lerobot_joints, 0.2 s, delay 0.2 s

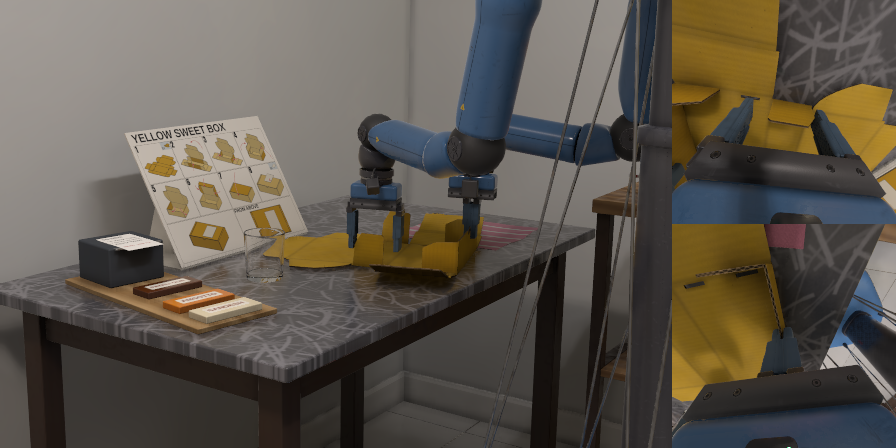R joints -20 -4 101 3 -97 -98, 389 -93 809, -1 5 -100, -88 -47 -1, 3. L joints -15 8 87 0 -94 -47, 471 111 803, 1 1 -100, 88 47 1, 82. Torso joints 728. Base. Camera -893 1571 1271, 70 -69 -21, -70 -71 1
{"right_j1.pos": -19.6, "right_j2.pos": -3.9, "right_j3.pos": 101.1, "right_j4.pos": 2.9, "right_j5.pos": -97.1, "right_j6.pos": -98.2, "right_grip.pos": 3, "left_j1.pos": -15.3, "left_j2.pos": 7.7, "left_j3.pos": 86.9, "left_j4.pos": -0.5, "left_j5.pos": -94.3, "left_j6.pos": -46.9, "left_grip.pos": 87, "t1.pos": 728.1, "forward.pos": 0.0, "left.pos": 0.0, "turn_left.pos": 0.0}

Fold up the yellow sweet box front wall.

{"right_j1.pos": -19.6, "right_j2.pos": -3.7, "right_j3.pos": 100.0, "right_j4.pos": 2.9, "right_j5.pos": -96.6, "right_j6.pos": -98.2, "right_grip.pos": 0, "left_j1.pos": -17.9, "left_j2.pos": 4.9, "left_j3.pos": 93.9, "left_j4.pos": -0.3, "left_j5.pos": -98.7, "left_j6.pos": -44.3, "left_grip.pos": 72, "t1.pos": 727.6, "forward.pos": 0.0, "left.pos": 0.1, "turn_left.pos": 0.0}
